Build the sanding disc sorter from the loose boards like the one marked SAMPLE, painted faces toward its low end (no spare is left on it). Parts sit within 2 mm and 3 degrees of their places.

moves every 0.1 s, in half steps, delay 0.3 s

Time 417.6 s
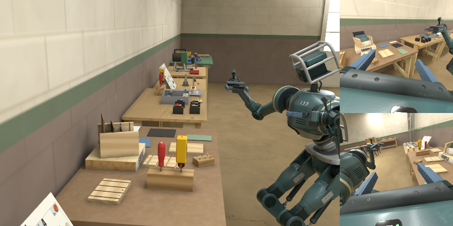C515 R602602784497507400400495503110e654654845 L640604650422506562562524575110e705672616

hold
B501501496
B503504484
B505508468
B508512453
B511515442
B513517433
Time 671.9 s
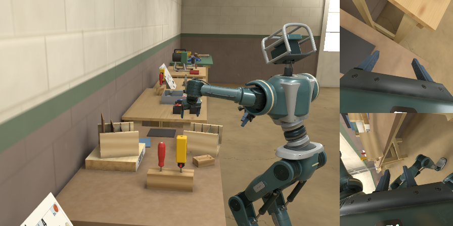C515 R612657789443543430518589541036e716613830 L528646786492587548596495526090e529582686

R453494451480554526500 L394510476506440520500e501504524
R460494458486548526500 L404510478509446520500
R470492468490540524500 L404510478511446520500
R479494476493530518500 L394510476516442524500
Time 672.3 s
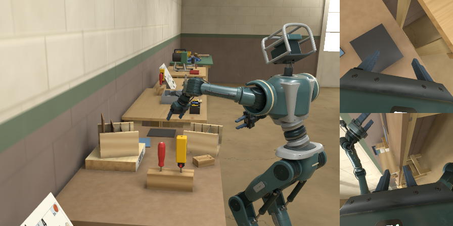C515 R601657777414521453517598512036e718627824 L503648782460585536573506568090e530581690

R486498486496520513500 L391512476517444528500
L401516478516450527500
L421528483514464520500
L443540492510478513500
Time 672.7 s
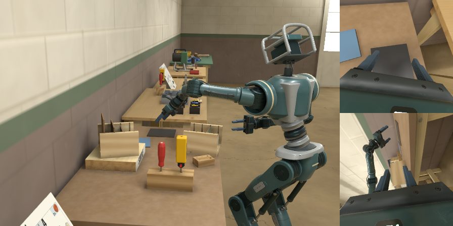C515 R594656770402503479503600501036e719650805 L481650778436574521538507592090e530585696

L463544497
L480536500501498501500
L492522500e503510514
L499510501
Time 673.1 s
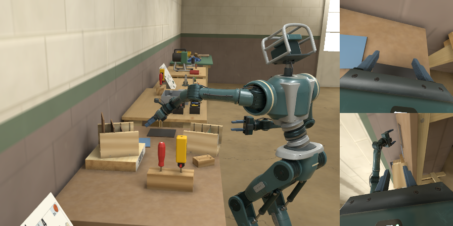C515 R593656769401500483500600500036e719654800 L463656774422562508511500599090e531593705

hold
hold
hold
L501508504
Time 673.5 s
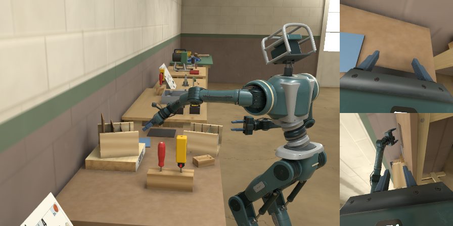C515 R593656769401500483500600500036e719654800 L460661775422562508510500600090e532596708

L504516510499500501500
L504528513
L504532510
L504526504
L510518501
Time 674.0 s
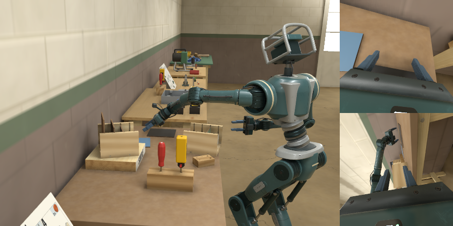C515 R593656769401500483500600500036e719654800 L461663776422562508510500600090e533597710

L527508498500500497500
L547506498500500494500
L565506497497500492500
L572506496497500489500
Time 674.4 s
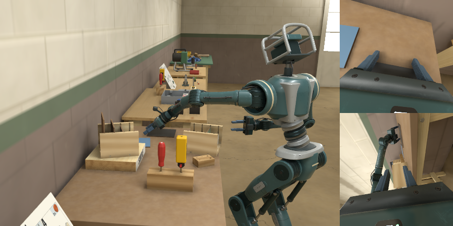C515 R593656769401500483500600500036e719654800 L462668777421561507509500600090e534601712

L576508494499500487500
L578510493499500487500e494482483
L578508496499500487500e496482490
L581508495499500487500
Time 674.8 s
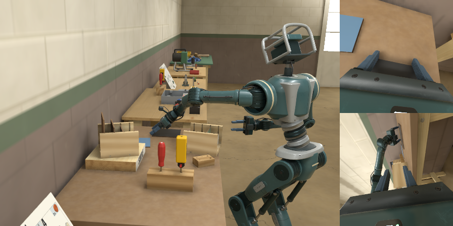C515 R593656769401500483500600500036e719654800 L473668776424565507509500600090e532597708

L579508494499500487500
L581508495499500487500
L581508495497500486500
L579508494497500486500
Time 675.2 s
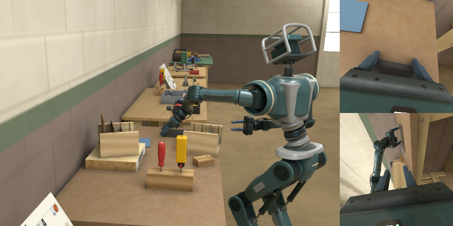C515 R593656769401500483500600500036e719654800 L489668775429570506509500600090e531594705

L576508494497500486500
L579508494497500486500
L579508491497496486500e503496511
L581508487497492486500e504494516
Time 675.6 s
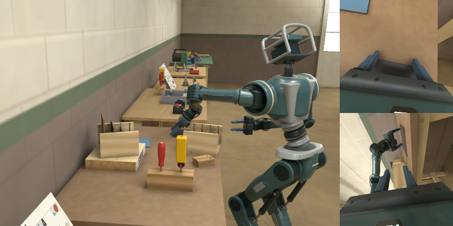C515 R593656769401500483500600500036e719654800 L505668774434575506508499600090e531593704

L581508484499486487500
L578508481497482489500
L565508486497482489500
L555508487499484490500
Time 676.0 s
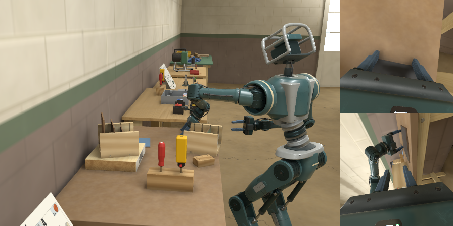C515 R593656769401500483500600500036e719654800 L520668772441581503505499600090e531592705

L542508491499488490500
L531504494499492493500
L517494494
L504478496499500496500
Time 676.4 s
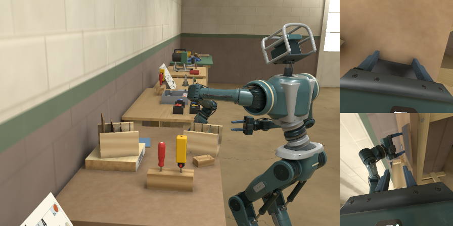C515 R593656769401500483500600500036e719654800 L533668768446584496491499600090e532593708

L496448499
L501424501
L508408503e500454489
L514402503e503448492
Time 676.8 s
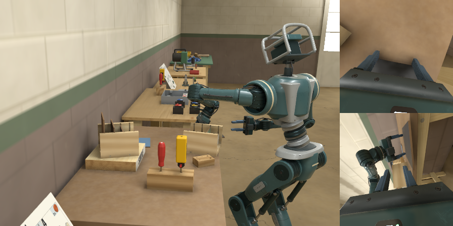C515 R593656769401500483500600500036e719654800 L536666767448585494488500599090e532592708

L513416501e506456497
L510440501
L504470501
L501490501
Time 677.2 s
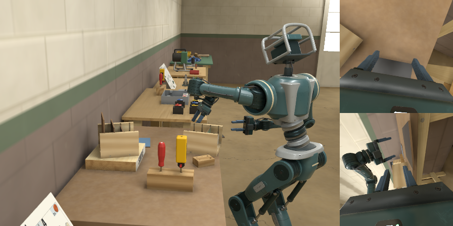C515 R593656769401500483500600500036e719654800 L537648768449586494488500599090e532583706

hold
hold
R492512503500506500500
R480528509500514500500e490526465
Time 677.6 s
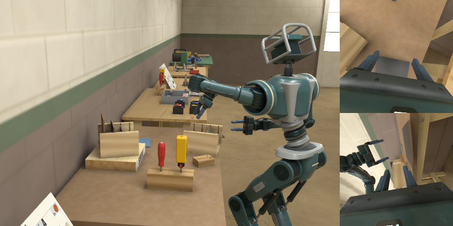C515 R593656769401500483500600500036e719654800 L539640768449586493488500599090e533579705

R469546514500524500500e484546431
R459556519500530500500e477556401
R455552517499526499500e469548407
R455538511499518499500e462532434
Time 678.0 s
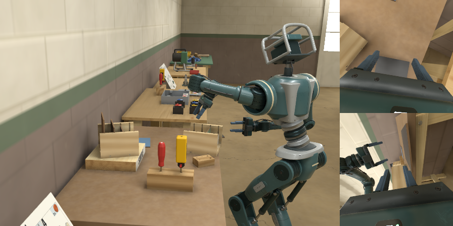C515 R591659770401500488500600500036e718656796 L539640768449586493488500599090e533579705

R453522507500510500500e456520470
R455510503
R465502502
R475502503
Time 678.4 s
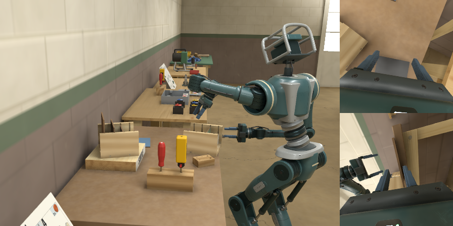C515 R582669773400500505500600499036e712666778 L539640768449586493488500599090e533579705

R487502501
R496500499
hold
hold
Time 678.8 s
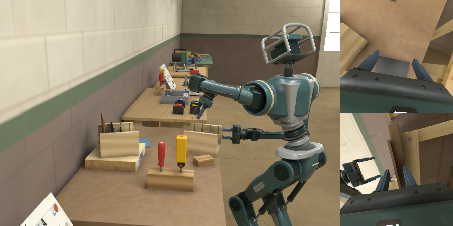C515 R574670774400500507500600500036e704668778 L539640768449585493488500599090e533579705

R500500500500500500464
hold
hold
hold
hold
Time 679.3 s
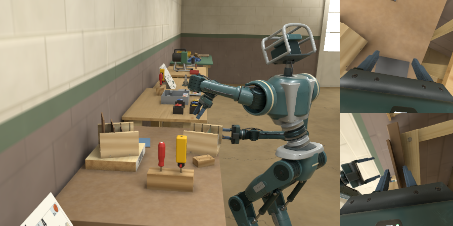C515 R574670774400500507500600500036e703668778 L539640768449586493488500599090e533579705

hold
hold
hold
hold
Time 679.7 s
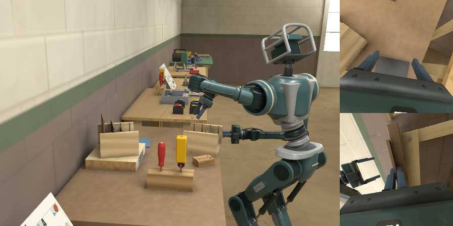C515 R574670774400500507500600500006e703668778 L539640768449586493488500599090e533579705

hold
R500492500
R500482500
R500468500
R500462500
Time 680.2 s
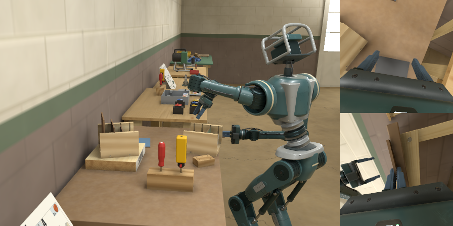C515 R574670774400500507500600500005e703668779 L539640768449586493488500599090e533579705

R500464500
R500474500
hold
R500494500
